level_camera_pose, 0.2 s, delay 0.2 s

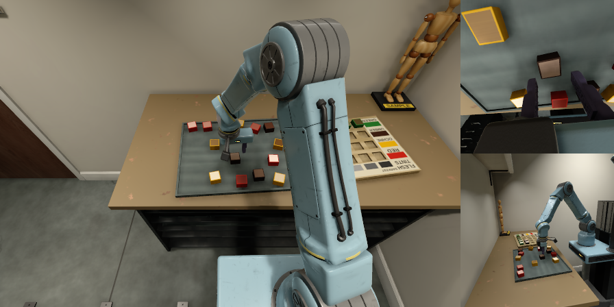R -4 594 496, 0 100 1, 99 0 11, 46. Base. Camera 662, 0 78 63, 100 0 0
R499648374500600501599500511046 B500500500

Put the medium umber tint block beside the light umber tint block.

R499655374500600501599500511046
